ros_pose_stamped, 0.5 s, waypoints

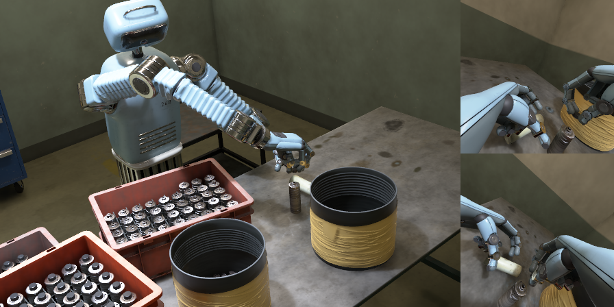R 641 145 954, 0 0 -100, 27 96 0, 9, tips 16 76 127, 25 101 128, 7 102 127, -9 63 62, -21 62 55. L 573 189 912, 71 -47 -53, -50 -86 8, 60, tips 16 -51 128, 26 -128 127, 6 -127 127, -9 -63 72, -20 -61 63. Camera 1718 -819 1793, -72 50 -47, 61 79 -10
right_pose: {position: {x: 0.6413, y: 0.1454, z: 0.9535}, orientation: {x: -0.135, y: -0.991, z: 0.000, w: 0.000}}
right_gripper: {position: 0.0089}
right_thumb: {thumb_x: 0.0164, thumb_y: 0.0758, thumb_z: 0.1269}
right_index: {index_x: 0.0255, index_y: 0.1006, index_z: 0.1276}
right_middle: {middle_x: 0.0068, middle_y: 0.1018, middle_z: 0.1274}
right_ring: {ring_x: -0.0095, ring_y: 0.0633, ring_z: 0.0622}
right_little: {little_x: -0.0209, little_y: 0.0617, little_z: 0.0549}
left_pose: {position: {x: 0.5734, y: 0.1891, z: 0.9116}, orientation: {x: 0.850, y: -0.211, z: 0.456, w: 0.161}}
left_gripper: {position: 0.0602}
left_thumb: {thumb_x: 0.0163, thumb_y: -0.0507, thumb_z: 0.1278}
left_index: {index_x: 0.0256, index_y: -0.1277, index_z: 0.1274}
left_middle: {middle_x: 0.0064, middle_y: -0.1271, middle_z: 0.1271}
left_ring: {ring_x: -0.0095, ring_y: -0.0634, ring_z: 0.0716}
left_little: {little_x: -0.0205, little_y: -0.0606, little_z: 0.0626}

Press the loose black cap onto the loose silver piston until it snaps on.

right_pose: {position: {x: 0.6416, y: 0.1450, z: 0.9532}, orientation: {x: -0.135, y: -0.991, z: 0.000, w: 0.000}}
right_gripper: {position: 0.0000}
right_thumb: {thumb_x: 0.0164, thumb_y: 0.0786, thumb_z: 0.1261}
right_index: {index_x: 0.0251, index_y: 0.1002, index_z: 0.1274}
right_middle: {middle_x: 0.0068, middle_y: 0.0997, middle_z: 0.1266}
right_ring: {ring_x: -0.0101, ring_y: 0.0640, ring_z: 0.0618}
right_little: {little_x: -0.0197, little_y: 0.0609, little_z: 0.0554}
left_pose: {position: {x: 0.6381, y: 0.1480, z: 0.8546}, orientation: {x: 0.850, y: -0.211, z: 0.456, w: 0.161}}
left_gripper: {position: 0.0599}
left_thumb: {thumb_x: 0.0161, thumb_y: -0.0502, thumb_z: 0.1277}
left_index: {index_x: 0.0257, index_y: -0.1274, index_z: 0.1274}
left_ring: {ring_x: -0.0100, ring_y: -0.0629, ring_z: 0.0714}
left_little: {little_x: -0.0197, little_y: -0.0606, little_z: 0.0628}
